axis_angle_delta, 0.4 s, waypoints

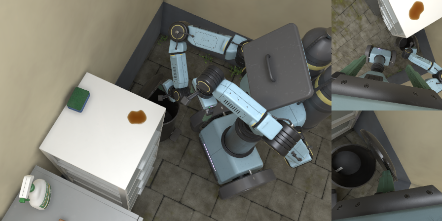R 353 -369 584, 26 -64 -72, 25 -68 69, 0. L 355 -39 1095, 0 0 -100, 0 -100 0, 110. Camera 741 375 2312, -20 -33 -92, -94 35 8

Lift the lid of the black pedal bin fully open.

right position: 4.7 -6.1 2.0; rotation: 0.25 0.04 0.97 5.8
left position: 0.0 0.0 0.0
